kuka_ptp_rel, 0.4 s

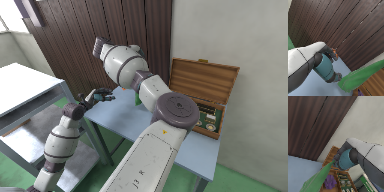R joints 111 5 -76 78 21 -98 79, 900 132 1213, 40 -14 -91, 85 -31 42, 0, tips 20 51 153, 30 63 155, 7 64 153. L joints 31 7 9 123 9 -56 79, 758 283 1033, 78 -55 -31, -57 -82 1, 56, tips 21 -20 153, 30 -96 155, 5 -96 154. Torso joints 475. Base. Camera 289 -304 1554, 65 45 -61, 52 -85 -8

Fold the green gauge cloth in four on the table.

L: GRIP(55.4)
